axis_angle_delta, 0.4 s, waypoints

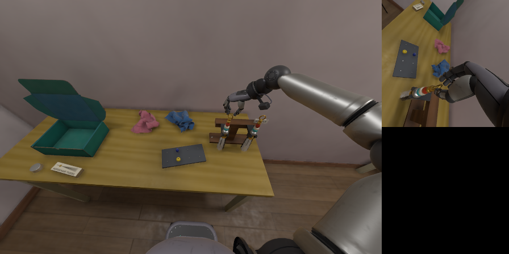R 539 -155 318, -2 -1 -100, 46 89 -2, 17, tips 12 25 104, 18 54 105, 3 54 105, -10 55 102. Base. Camera 128 1 693, 65 3 -76, 5 -100 0

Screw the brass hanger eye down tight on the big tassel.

position: 0.1 -0.1 -0.3; rotation: 0.02 -0.01 1.00 49.5; thumb: 0.0 0.0 0.0; index: 0.0 -0.1 0.0; middle: 0.0 0.0 0.0; ring: 0.0 0.0 0.0
base: 0.0 0.0 0.0
